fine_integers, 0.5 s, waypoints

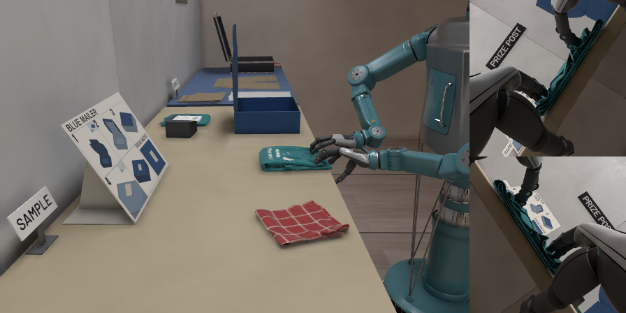R 500 -67 -7, 74 1 -67, 63 35 69, 79, tips 15 1 125, 21 94 126, 4 94 125. L 498 77 -8, 74 1 -68, -64 33 -69, 76, tips 15 -5 126, 21 -96 127, 4 -95 126. Base. Camera 728 1346 503, 6 -94 -34, -100 -6 -2
50033,-6689,-726,13652,19666,6090,7877,1529,59,12504,2075,9439,12561,432,9432,12527,49760,7703,-800,-13851,19503,-5959,7573,1539,-478,12550,2121,-9614,12682,411,-9488,12565,0,0,0

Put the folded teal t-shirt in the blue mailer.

50045,-6709,-1066,13655,19669,6088,7959,1530,-24,12488,2175,9448,12563,433,9462,12527,49772,7714,-1024,-13852,19504,-5951,7983,1535,76,12403,2127,-9378,12584,409,-9336,12565,6,10,0
